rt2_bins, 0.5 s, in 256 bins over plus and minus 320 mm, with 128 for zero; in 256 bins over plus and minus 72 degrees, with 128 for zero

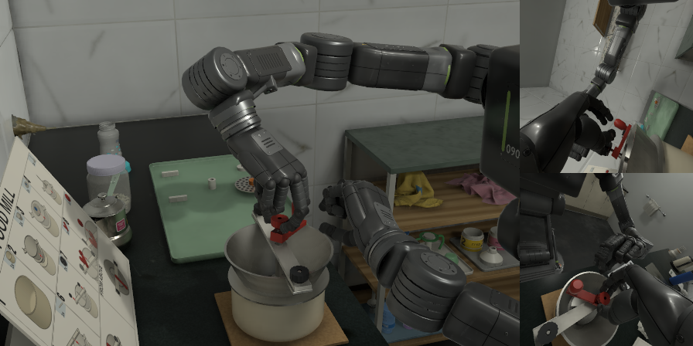R 519 18 178, 0 0 -100, -60 80 0, 19, tips 15 30 124, 24 63 125, 6 63 125, -10 43 56, -22 42 50. L 452 45 184, 41 -80 -44, 39 59 -71, 14, tips 15 -32 125, 23 -61 125, 6 -62 125, -10 -40 66, -21 -39 60. Base. Camera 739 738 589, -23 -88 -41, -97 26 -1

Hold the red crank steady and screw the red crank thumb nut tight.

0 128 128 128 128 128 127 246 128 129 128 128 128 128 128 128 128 128 128 128 128 128 128 128 128 128 128 128 128 216 128 128 128 128 128 128 128 128 128 128 128 128 128 128 128 128 128 128
